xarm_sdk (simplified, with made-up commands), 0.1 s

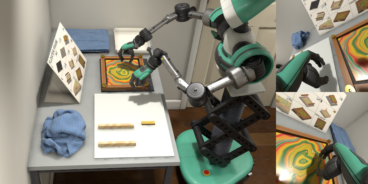R 586 -272 84, 0 0 -100, 88 -48 0, 36, tips 15 22 125, 24 72 125, 6 72 125, -10 40 66, -22 39 59. L 543 -26 82, 0 -1 -100, -96 -27 0, 36, tips 15 -22 125, 23 -72 126, 7 -72 125, -10 -40 66, -21 -39 59. Base. Camera 820 1509 1300, -14 -76 -63, -99 12 7
right.set_servo_cartesian([585.6, -272.1, 83.7, -179.9, 0.1, 61.4])
right.set_gripper_position(316)
right.move_thumb(15.0, 21.6, 124.7)
right.move_index(23.7, 72.3, 125.2)
right.move_middle(6.3, 72.2, 125.2)
right.move_ring(-9.8, 40.3, 66.1)
right.move_little(-21.7, 39.2, 58.9)
left.set_servo_cartesian([542.8, -26.5, 82.3, -179.9, -0.7, -74.1])
left.set_gripper_position(314)
left.move_thumb(14.7, -21.5, 124.8)
left.move_index(23.5, -71.8, 125.6)
left.move_middle(6.5, -72.3, 125.3)
left.move_ring(-10.1, -40.0, 65.9)
left.move_little(-21.1, -38.9, 59.4)
base.move(0.0, 0.0, 0.0)

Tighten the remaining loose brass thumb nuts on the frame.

right.set_servo_cartesian([576.1, -283.1, 83.4, -179.9, 0.1, 70.2])
right.move_thumb(15.1, 21.5, 124.7)
right.move_index(23.7, 71.9, 125.1)
right.move_middle(6.3, 71.9, 125.2)
right.move_ring(-9.9, 40.6, 65.7)
right.move_little(-21.4, 39.2, 58.7)
left.set_servo_cartesian([513.8, -57.8, 81.4, -180.2, -0.5, -68.9])
left.move_thumb(14.9, -21.9, 124.7)
left.move_index(23.4, -71.9, 125.5)
left.move_middle(6.5, -71.8, 125.3)
left.move_ring(-10.2, -39.9, 65.9)
left.move_little(-21.1, -39.0, 58.8)
